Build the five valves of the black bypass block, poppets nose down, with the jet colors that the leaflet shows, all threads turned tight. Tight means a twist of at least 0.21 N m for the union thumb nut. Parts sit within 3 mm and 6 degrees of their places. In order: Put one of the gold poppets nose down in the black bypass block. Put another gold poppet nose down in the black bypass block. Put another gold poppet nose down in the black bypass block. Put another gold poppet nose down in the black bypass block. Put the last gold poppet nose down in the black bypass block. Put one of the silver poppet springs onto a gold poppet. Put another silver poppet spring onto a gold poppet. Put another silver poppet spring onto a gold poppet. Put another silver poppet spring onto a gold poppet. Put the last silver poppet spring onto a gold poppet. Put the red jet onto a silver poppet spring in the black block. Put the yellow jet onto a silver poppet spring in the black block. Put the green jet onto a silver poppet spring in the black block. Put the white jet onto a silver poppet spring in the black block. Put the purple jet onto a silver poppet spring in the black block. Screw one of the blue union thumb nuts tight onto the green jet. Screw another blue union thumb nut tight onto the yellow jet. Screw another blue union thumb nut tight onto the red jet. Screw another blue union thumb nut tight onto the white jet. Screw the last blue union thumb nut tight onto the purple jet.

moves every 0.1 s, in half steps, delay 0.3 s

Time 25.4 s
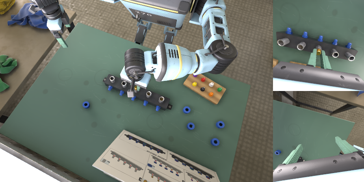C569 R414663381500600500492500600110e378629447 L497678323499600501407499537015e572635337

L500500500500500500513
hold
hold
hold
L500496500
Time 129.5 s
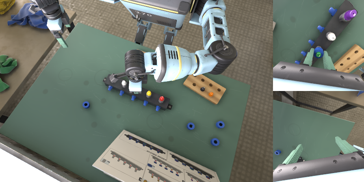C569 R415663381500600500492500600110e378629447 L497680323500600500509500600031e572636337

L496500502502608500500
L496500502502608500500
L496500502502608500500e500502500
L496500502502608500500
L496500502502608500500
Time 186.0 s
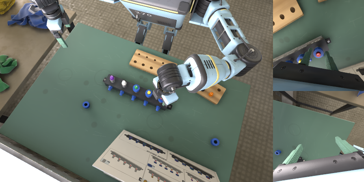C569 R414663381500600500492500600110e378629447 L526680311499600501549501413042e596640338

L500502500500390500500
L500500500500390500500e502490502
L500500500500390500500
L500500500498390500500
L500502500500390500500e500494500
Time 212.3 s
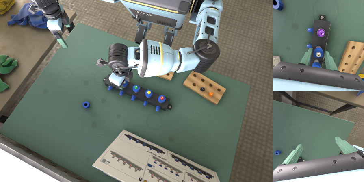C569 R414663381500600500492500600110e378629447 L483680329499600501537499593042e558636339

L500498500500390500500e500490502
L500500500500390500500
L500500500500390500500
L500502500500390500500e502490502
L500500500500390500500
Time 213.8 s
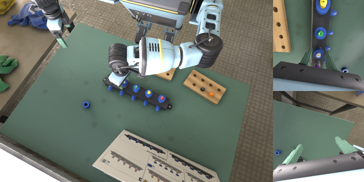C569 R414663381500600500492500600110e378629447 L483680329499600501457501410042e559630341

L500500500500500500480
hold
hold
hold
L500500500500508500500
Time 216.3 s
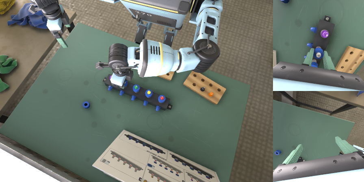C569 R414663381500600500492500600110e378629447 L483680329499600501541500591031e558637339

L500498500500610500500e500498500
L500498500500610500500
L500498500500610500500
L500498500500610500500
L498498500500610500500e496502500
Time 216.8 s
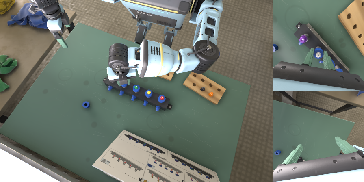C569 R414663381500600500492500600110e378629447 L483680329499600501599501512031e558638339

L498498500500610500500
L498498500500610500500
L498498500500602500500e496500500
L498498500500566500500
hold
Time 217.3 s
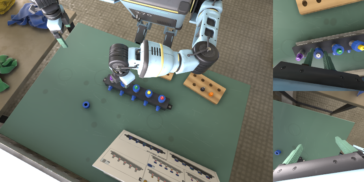C569 R415663381500600500492500600110e378629447 L483680329499600501562501421031e558639339

hold
hold
L498498500500500500511
hold
hold
hold
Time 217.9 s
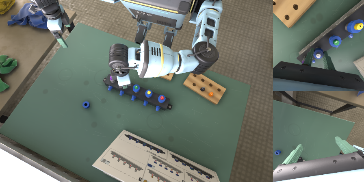C569 R415663381500600500492500600110e378629447 L483680329499600501527501404031e558640339

L500500500500476500500
L500500500500432500500
L500500500500402500500e498496500
L500502500500394500500
L500500500500392500500e498494500
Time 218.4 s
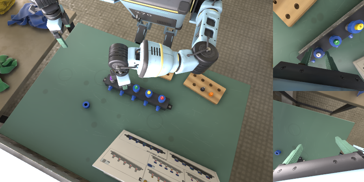C569 R414663381500600500492500600110e378629447 L483680329499600501533501406042e558640339

L500500500500392500500
L500500500500392500500e498490500
Re500498500 L500500502500394500500
L502500500500392500500
L500498500500392500500
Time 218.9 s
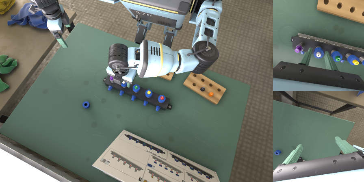C569 R414663381500600500492500600110e378629447 L483680329499600501593501464042e558639339

L500504500500392500500
L500500500500392500500
L500500500500392500500e498496500
L500500500500392500500
L500498500500392500500e500488500
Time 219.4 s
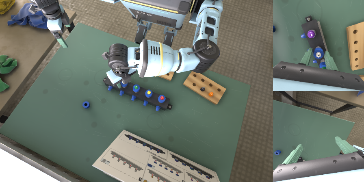C569 R414663381500600500492500600110e378629447 L483680329499600501574500567042e558637339

L500500500500394500500
L500500500500392500500
L500500500500392500500e502490502
L500500500500392500500
L502500500500392500500
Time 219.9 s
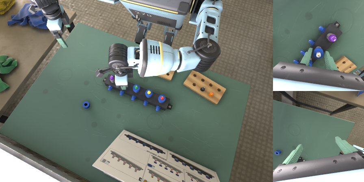C569 R414663381500600500492500600110e378629447 L483680329499600501483499599042e558635340

L502502500500392500500
L500500500500392500500e502490502
L500500500500392500500
L500500500500394500500
L500500500500392500500e498488502
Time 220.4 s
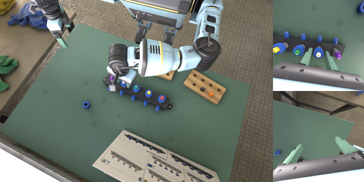C569 R414663381500600500492500600110e378629447 L483680329499600501408499538042e559634340

L500500500500392500500
L500498500500416500500
L500500500500458500500
hold
L500500500
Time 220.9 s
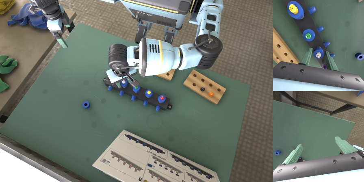C569 R414663381500600500492500600110e378629447 L483680329499600501413500451042e559631340

L500500500500502500480
hold
hold
hold
hold
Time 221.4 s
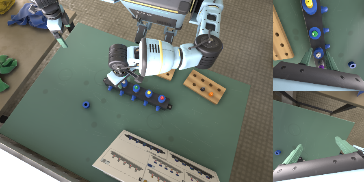C569 R414663381500600500492500600110e378629447 L483680329499600501430500428041e559631340

hold
L500500500500524500500
L500500500500566500500e502502500
L500500500500596500500
L500500500500608500500
L500500500500610500500e498510498
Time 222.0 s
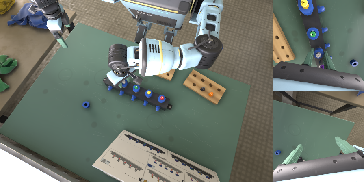C569 R414663381500600500492500600110e378629447 L483680329499600501425500434031e559631340

L500500500500608500500
L500500500500608500500e502502500
L500500500500608500500
L500500500502610500500
L500500500502608500500
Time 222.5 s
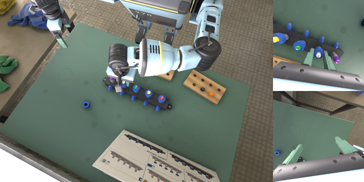C569 R414663381500600500492500600110e378629447 L483680329499600501403499523031e559634340

L500500500502606500500e498502498
L500500500502608500500
L500500500502608500500
L500498500502610500500
L500498500502608500500e500502500
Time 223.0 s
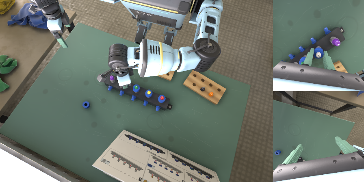C569 R414663381500600500492500600110e378629447 L483680329499600501468499595031e558635340

L498498500502608500500
L498498500502608500500
L500498500502608500500e500504500
L500498500502608500500
L500498500500608500500
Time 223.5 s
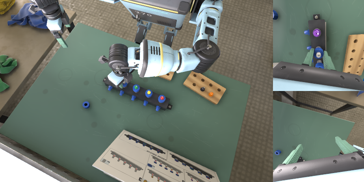C569 R414663381500600500492500600110e378629447 L483680329499600501563500578031e558637339

L498498500500608500500e496502500
L498498500500608500500
L498498500500608500500
L498498500500608500500e496502500
L498498500500608500500
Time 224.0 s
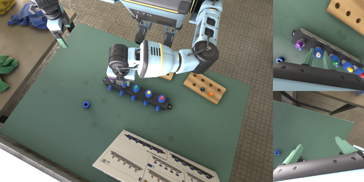C569 R414663381500600500492500600110e378629447 L483680329499600501598501479031e558639339

L498498500500610500500
L498498500500586500500e498500500
L498498500500540500500
L498498500500510500500
hold
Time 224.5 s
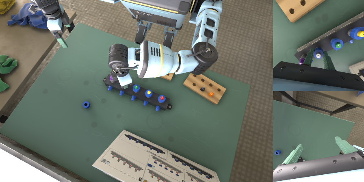C569 R414663381500600500492500600110e378629447 L483680329499600501536501407031e558640339

hold
L498498500500500500511
hold
hold
hold
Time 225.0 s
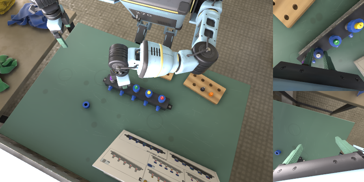C569 R414663381500600500492500600110e378629447 L483680329499600501526501403031e558640339

L502502500500476500500
L500502500500432500500
L500500500500402500500e500496500
L500500500500394500500
L500500500500392500500e502492502
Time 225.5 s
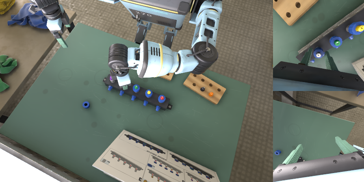C569 R414663381500600500492500600110e378629447 L483680329499600501539501408042e558640339

L500498500500392500500
L500500502500392500500
L500504502500392500500e504496500
L500500500500392500500
L500498500500394500500
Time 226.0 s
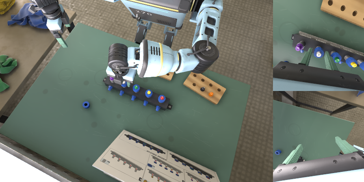C569 R415663381500600500492500600110e378628447 L483680329499600501598501482042e558638339

L500498500500392500500e498496500
L500500500500392500500
L500502500500392500500e500494500
L500500500500394500500
L502500500500392498500e502488502
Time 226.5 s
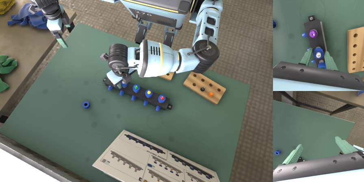C569 R414663381500600500492500600110e378629447 L483680329499600501567500574042e558638339

L502500500500392498500
L500500500500392500500
L500500500500392500500
L500500500500392500500e502490500
L500500500500394500500
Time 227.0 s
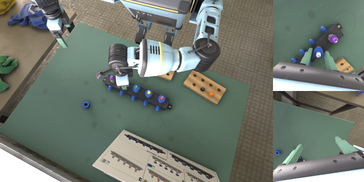C569 R414663381500600500492500600110e378629447 L483680329499600501474499597042e558636340

L500500500498392500500
L500500498498392500500e502492502
L500500500500392500500
L500500500500392500500e500490502
L500500500500394500500
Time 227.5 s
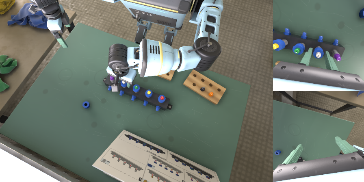C569 R414663381500600500492500600110e378629447 L483680329499600501404499530042e558634340

L500498500500392500500e500488502
L500500500500416500500
L500500500500460500500
L500502500500490500500
hold
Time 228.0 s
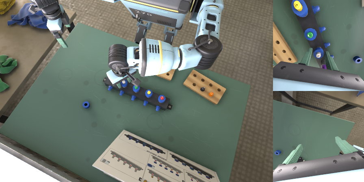C569 R414663381500600500492500600110e378628447 L483680329499600501423500436042e559632340

L500500500500500500480
hold
hold
hold
L500500500500526500500
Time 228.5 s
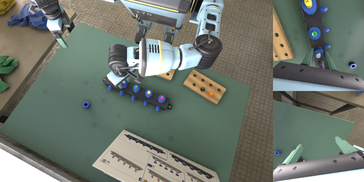C569 R414663381500600500492500600110e378628447 L483680329499600501430500429035e559631340

L500500500500568500500
L500500500500598502500e504502500
L500500500500608502500
L500500500500608500500
L500498500500610500500
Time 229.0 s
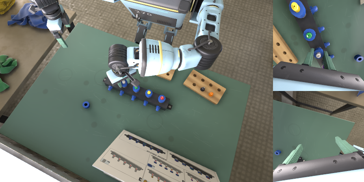C569 R414663381500600500492500600110e378628447 L483680329499600501410500455031e559632340

L500498500500610500500e500508498
L500498500500610500500
L500498500502608500500e500502498
L500498500502608500500
L500498500502610500500
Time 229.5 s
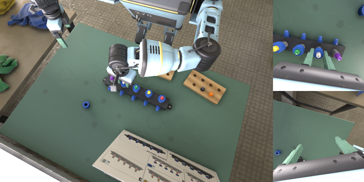C569 R414663381500600500492500600110e378629447 L483680329499600501415499552031e559635340

L500498500502610500500e502504500
L500498500502608500500
L500498500502608500500
L498498500502610500500
L498498500502608500500e498504500
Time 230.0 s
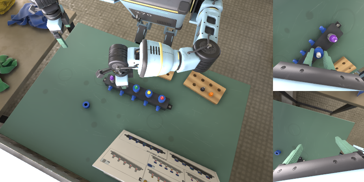C569 R414663381500600500492500600110e378629447 L483680329499600501500499600031e558636339

L500498500502608500500
L500498500502610500500e498500500
L500498500502610500500
L498498500500610500500
L498498500500608500500e498504500
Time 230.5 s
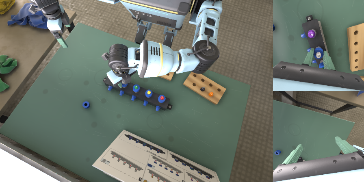C569 R414663381500600500492500600110e378630447 L483681329499600501585500553031e558638339

L498498500500608500500
L498498500500608500500e496500500
L498498500500610500500
L498498500500588500500
L500498502500544500500
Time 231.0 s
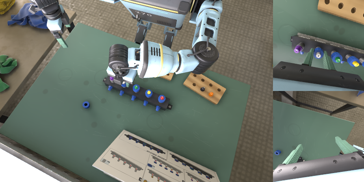C569 R414663381500600500492500600110e378629447 L483681329499600501590501457031e558639339

L500500502500514500500
hold
hold
R507500483500488500460 L500500502500502500510
R513502461500474500460 L500494502
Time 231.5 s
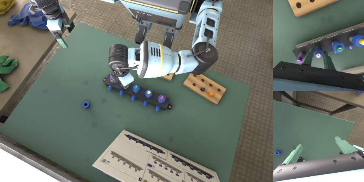C569 R414663381500600500492500600110e378629447 L483681329499600501559501419031e558640339

R521504434500468500460 L500472502
R527506413500468500460 L504448500500496498500
R532506401500468500500e514492449 L520442500500484500500e514462503
R534508399498468500500e541482410 L542452500500470500500e542452496
R533508397500468502500e546486406 L566464500500462500500e566458496
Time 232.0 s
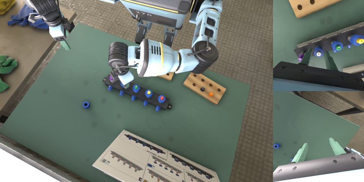C569 R418664371500600500474500597064e380627439 L483676329499600501559501419041e558639339

R535510397500468502500e551492409 L580472501500460500500e582474495
R532516399498470500500e555502413 L588486501500462500500e586492493
R531516397498468500500e561504415 L589486503500462500500e586494499
R532518399498468500500 L589490503502462500500e585486505
R534522399498468500500 L589492503502462500500e587478513
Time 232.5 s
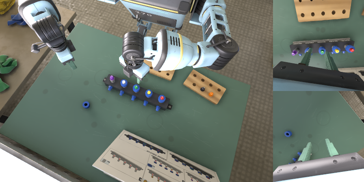C569 R427666344500600501447499585046e391623414 L498666330499600500580501440041e570629339

R532528401498468500500 L591494502500462498500e588484517
R530534403498468502500 L589494505500462498500e584492519
R523546420498468502500 L589496505500462500500
R517554442498472500500 L589498503500462500500
R507548469498482500500 L589498503502460500500
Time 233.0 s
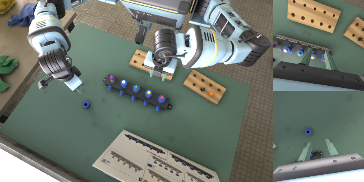C569 R436672317501600500424500565046e411627392 L522663330499600500596501472041e594626341

R501534488 L589498503502460498500
R498518498 L589498503500462498500e575508538
L589500503500462500500e574506544
R500500500 L587500505500462500500
L585502505500462498500
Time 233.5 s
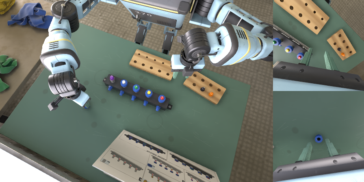C569 R439683306500600500414500551046e424634382 L544663331499600500600501505041e616628348

L572502502500462498500
L560502501500462500500
L542500500500462500500
L528500500500464498500
L512500501502478498500
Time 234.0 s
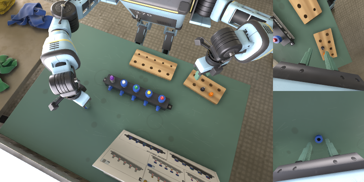C569 R439684306500600500414500551046e424635382 L568663332499600499590501543041e635632359

hold
L500500500500500500500
hold
R500502500
R500518502500498500500
R500534504500496500500
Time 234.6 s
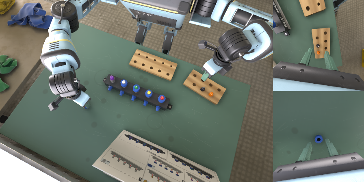C569 R439684306500600500414500551046e424635382 L573663332500600500579500561041e639633363

R500542502500496500500
R500540500500496500500
R500532500
R500522500
R500510500
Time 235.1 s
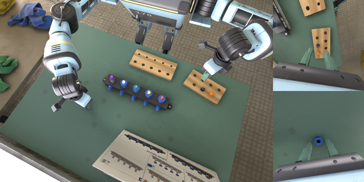C569 R439690307500600500413500550046e422637382 L573663332500600500580500561041e639633363

hold
R500500500500500500476
hold
hold
hold
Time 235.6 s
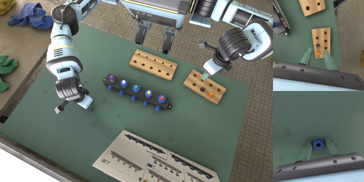C569 R439695307500600500413500549046e422640382 L573663332500600500580500560041e639633363

R500496500
R500480500
R502462502500498500500
R515444513500484500500
R528436526500470500500
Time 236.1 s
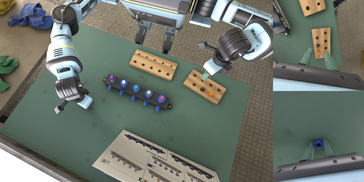C569 R439694307500600500413500549030e422640382 L573663332500600500580500560041e639633363

R544434542500462500500
R557440553502462500500
R565448561502462500500
R568454565502462500500e484466521
R570462568502462500500e489468517
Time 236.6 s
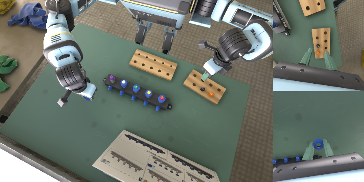C569 R446679313500600499404500528030e419632385 L573663332500600500580500560041e639633363

R570470566502460500500
R563488559502460498500
R552502548502462498500
R530518528500462500500
R511524509500464500500
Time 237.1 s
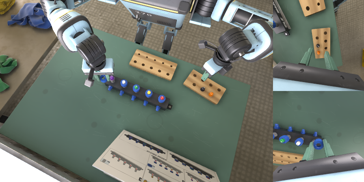C569 R464668331500600499400499492030e415624390 L573663332500600500580500560041e639633363

R500518500502478498500
hold
R500500500
hold
R500502500
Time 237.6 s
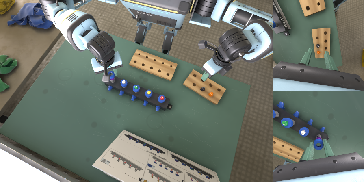C569 R470672336500600500406500465030e414626390 L573663332500600500580500560041e639633363

R500512500
R500524500
R498528500
R500526500
R500522500
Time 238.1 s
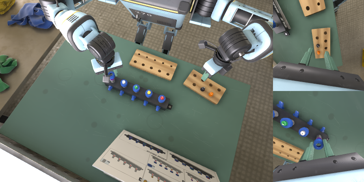C569 R470673336501600500406501465030e414627389 L573663332500600500580500560041e639633363

R500518500
hold
hold
hold
R500502500500542500500e502488502
